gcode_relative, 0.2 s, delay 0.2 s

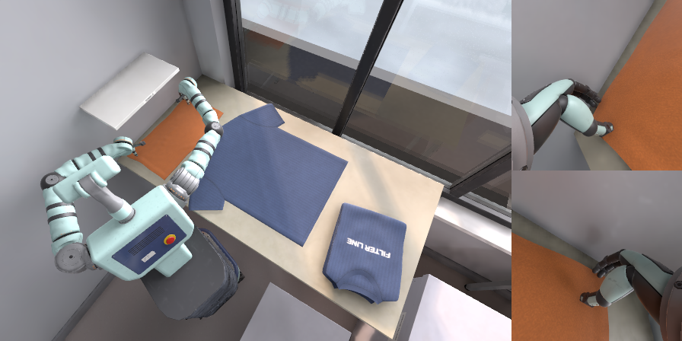R 658 -553 22, 0 0 -100, 100 -8 0, 42, tips 13 12 104, 18 66 106, 4 67 105. L 558 -152 22, 0 0 -100, -100 5 0, 42, tips 13 -12 104, 18 -66 106, 4 -67 105. Base. Camera -419 -191 1151, 36 -28 -89, -66 -75 -3

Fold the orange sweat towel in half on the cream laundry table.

T1 G91 G1 X0.1 Y0.0 Z-3.1 A0.0 B0.0 C0.0 S42.1
T2 G91 G1 X-0.2 Y0.4 Z-0.6 A0.0 B0.0 C0.0 S42.4
